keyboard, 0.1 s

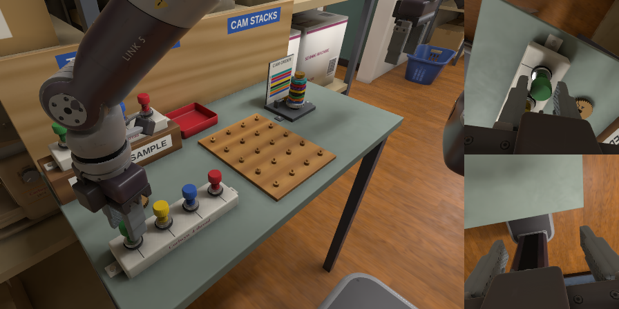R 422 243 717, 0 100 0, 74 0 67, 94. L -163 370 290, 0 100 0, -84 1 54, 35. Base. Camera 454, 0 62 78, 100 -1 0

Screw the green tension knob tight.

L> q12
